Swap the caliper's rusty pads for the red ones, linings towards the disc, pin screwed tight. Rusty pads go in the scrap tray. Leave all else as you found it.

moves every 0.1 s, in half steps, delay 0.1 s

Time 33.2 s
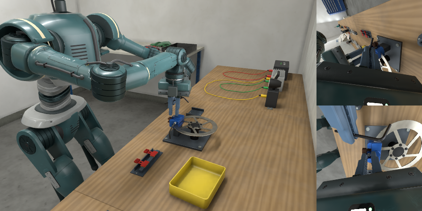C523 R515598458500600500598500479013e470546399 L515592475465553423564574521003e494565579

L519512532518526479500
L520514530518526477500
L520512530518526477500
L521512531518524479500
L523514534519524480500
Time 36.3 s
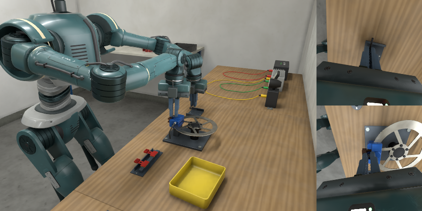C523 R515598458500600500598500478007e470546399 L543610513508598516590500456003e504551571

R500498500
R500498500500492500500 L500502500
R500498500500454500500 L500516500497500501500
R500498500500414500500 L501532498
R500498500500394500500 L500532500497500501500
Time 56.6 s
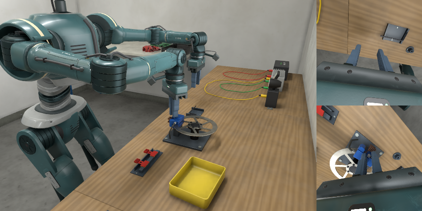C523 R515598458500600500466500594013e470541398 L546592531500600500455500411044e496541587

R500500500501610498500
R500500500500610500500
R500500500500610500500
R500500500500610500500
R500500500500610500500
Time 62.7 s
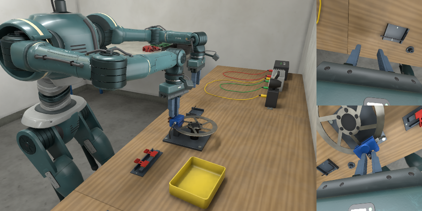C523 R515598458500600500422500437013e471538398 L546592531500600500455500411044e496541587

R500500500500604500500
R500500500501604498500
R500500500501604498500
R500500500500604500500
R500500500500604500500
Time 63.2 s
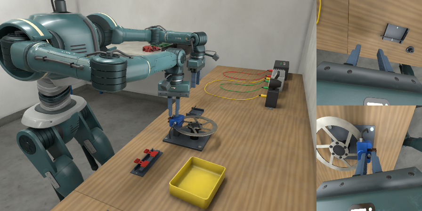C523 R515598458500600500404500527013e471539398 L546592531500600500455500411044e496541587

R500500500501604498500
R500500500501604498500
R500500500500604500500
R500500500500604500500
R500500500500604500500
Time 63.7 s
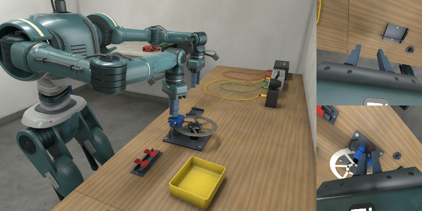C523 R515598458500600500466500594013e470541398 L546592531500600500455500411044e496541587

R500500500500596500500
R500500500500560500500
R500500500500524500500
hold
hold
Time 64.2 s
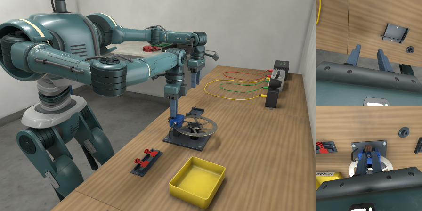C523 R515598458500600500531500595013e470542398 L546592531500600500455500411044e496541587

R500500500500498500487
hold
hold
hold
R499500502501492498500
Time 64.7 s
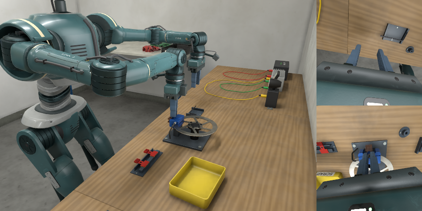C523 R515598458500600500530500595007e470542398 L546592531500600500455500411044e496541587

R499500502500456500500
R499500502500416500500
R499500502500396500500
R499500502500392500500
R499500502499392502500
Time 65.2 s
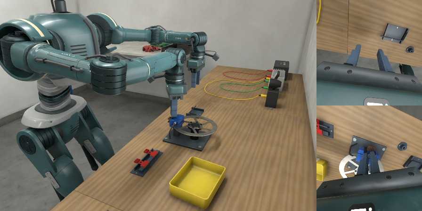C523 R515598458500600500480500598007e470541398 L546592531500600500455500411044e496541587

R499500502499392502500
R499500502501392503500
R499500502502390501500
R499500502502390501500
R499500502499392502500
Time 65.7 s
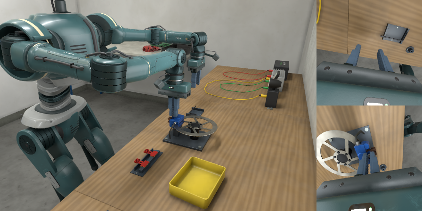C523 R515598458500600500407500537007e470539398 L546592531500600500455500411044e496541587

R499500502499392502500
R500500500500392500500
R500500500500392500500
R500500500499392502500
R500500500499390502500
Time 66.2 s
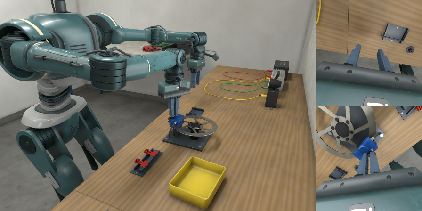C523 R515598458501600500418500443007e470538398 L546592531500600500455500411044e496541587

R500500500499390502500
R500500500500392500500
R500500500500400500500
R500500500500436500500
R500500500499476502500
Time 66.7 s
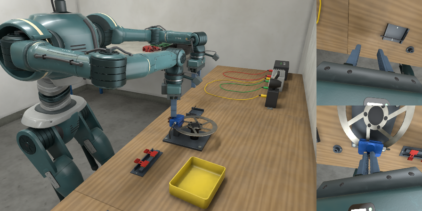C523 R515598458500600500502500400007e471537398 L546592531500600500455500411044e496541587

R500498500
R499494502500500500500
hold
hold
R500500500
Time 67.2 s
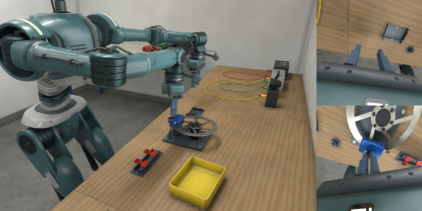C523 R515597458500600500513500401007e471537398 L546592531500600500455500411044e496541587

hold
R500498500
R500486500
R500474500
R500462504
R503458514500502500500
R508476551500508500500
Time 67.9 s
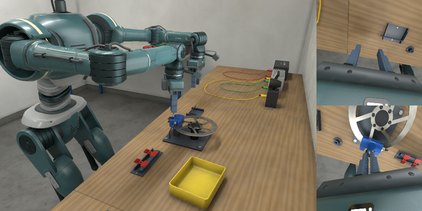C523 R515592459500600500512500401007e471534398 L546592531500600500455500411044e496541587

R517504586500514500500
R518534599500514500500
R517554592500512500500
R515558581501510498500
R512554568501508498500
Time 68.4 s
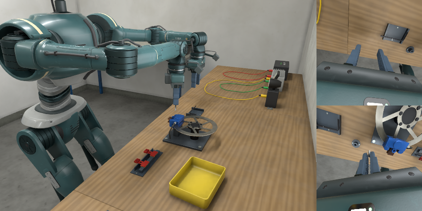C523 R518595478499600500502500400007e477536416 L546592532500600500455500411044e496541587

R508538547501506498500
R505524528
R503510512
hold
hold
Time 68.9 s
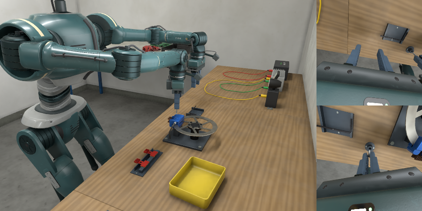C523 R520604490500600500498500400007e477541429 L546592531500600500455500411044e496541587

R502512496
R502522494
R502524496
R501520498
R500518500
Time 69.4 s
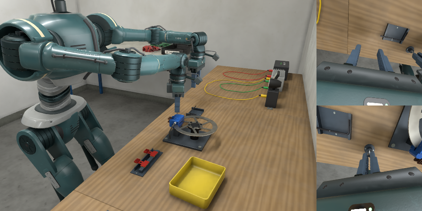C523 R520608489500600500498500400007e477543429 L546592531500600500455500411044e496541587

R500516500
R500510500
hold
hold
R500502500500500500510
R500502500500500500509
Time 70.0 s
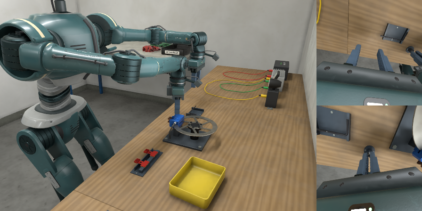C523 R520611489500600500498500400007e477544429 L546592531500600500455500411044e496541587

hold
hold
R498482499500502500500
R499450497
R496436483500510500530
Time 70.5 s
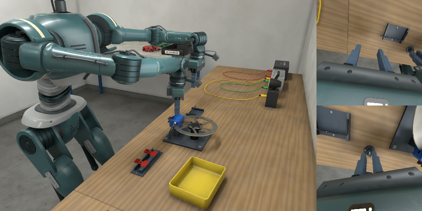C523 R520610489500600500498500400016e477544429 L546592531500600500455500411044e496541587

R490446463500524500500
R485464448500534500500
R484478441500538500500
R482486436500538500500
R477490431500536500500
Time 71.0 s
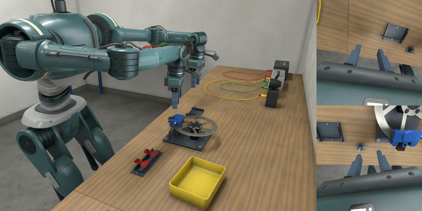C523 R518598479501600500476500403044e476537416 L546592531500600500455500411044e496541587

R475496432500528500500
R474502439499516502500
R478506451499506502500
R486504468
R492502483
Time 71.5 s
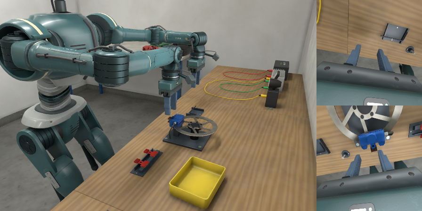C523 R512597463500600500456500410046e471536400 L546592531500600500455500411044e496541587

hold
hold
R500500500
hold
R500504500500502500484
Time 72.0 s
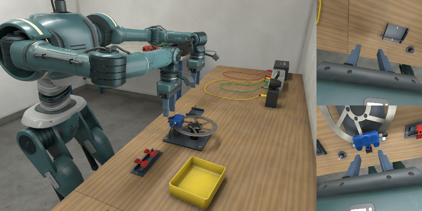C523 R511597460500600500456500410046e470536397 L546592531500600500455500411044e496541587

R501520498
R501536498500500500500
R501536498
R500526500
R500516500
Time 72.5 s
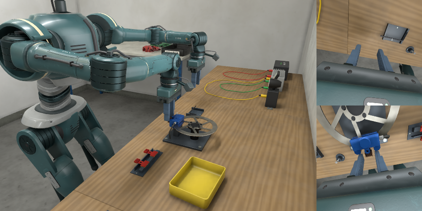C523 R511603460500600500456500410030e470540398 L546592531500600500455500411044e496541587

R500510500
R500506500
hold
hold
hold
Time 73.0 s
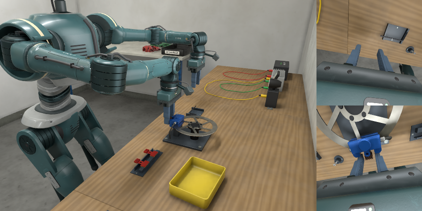C523 R511605460500600500456500410030e470541398 L546592531500600500455500411044e496541587

R500500500500500500470
hold
hold
hold
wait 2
R495500502
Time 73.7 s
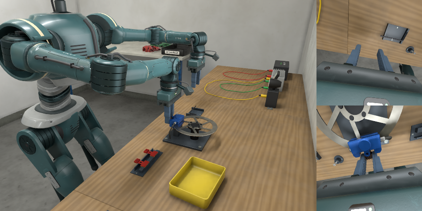C523 R511605460500600500456500410017e470541398 L546592531500600500455500411044e496541587

R486500507
R472500514
R458500521
R454490506
R459474474
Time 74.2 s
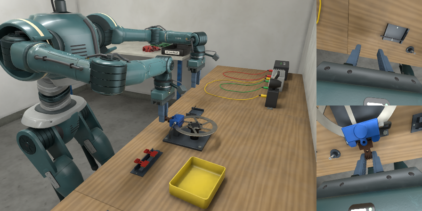C523 R504605463500600500456500410017e470541397 L546592531500600500455500411044e496541587

R474462439
R490460413502502501500
R510470400500508500500
R529488397499512502500
R542504398499516502500
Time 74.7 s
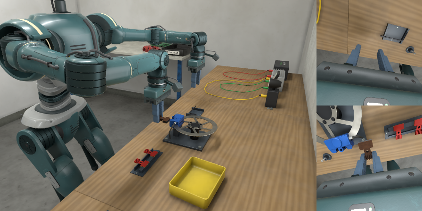C523 R501597444501600500452500412017e461536382 L546592531500600500455500411044e496541587

R550512400500518500500
R552516400500518500500
R551516402500518500500
R553516403498518499500
R553516403499518497500
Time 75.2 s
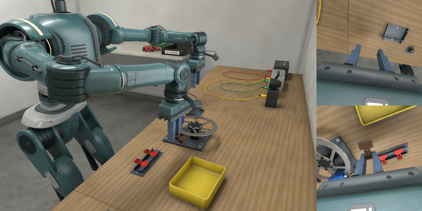C523 R514601417499600501439500421017e454537374 L546592531500600500455500411044e496541587

R549514406499516497500
R544512414500516500500
R534510436500512500500
R524508460498508499500
R513504480
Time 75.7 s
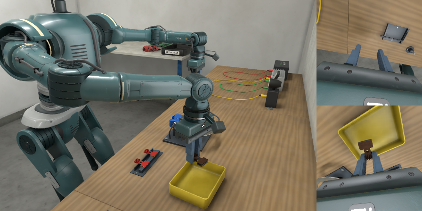C523 R526604396500600501429500430017e454539375 L546592531500600500455500411044e496541587

hold
R501500498
hold
hold
R500530500
R500558500
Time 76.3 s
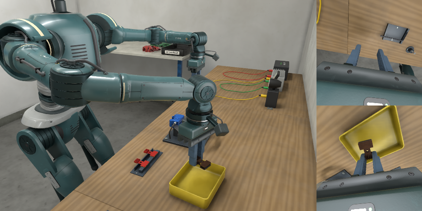C523 R527605394500600500428500431017e455539376 L546592531500600500455500411044e496541587

R500560500
R500542500
R499526502
R500514500
R500506500
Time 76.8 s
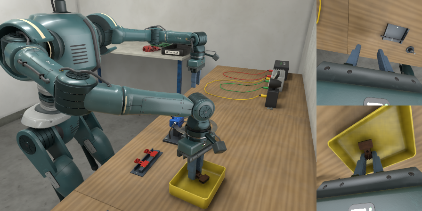C523 R527617394500600500428500431017e456545377 L546592531500600500455500411044e496541587

R500502500
hold
hold
R500500500500502500513
hold
R500500500500500500500
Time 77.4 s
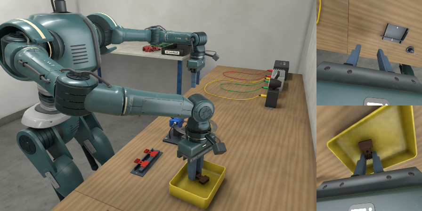C523 R527617394500600500428500431021e456545377 L546592531500600500455500411044e496541587

hold
R500480500500500500518
R500444500
R487424510500496500500
R466432529500488500500
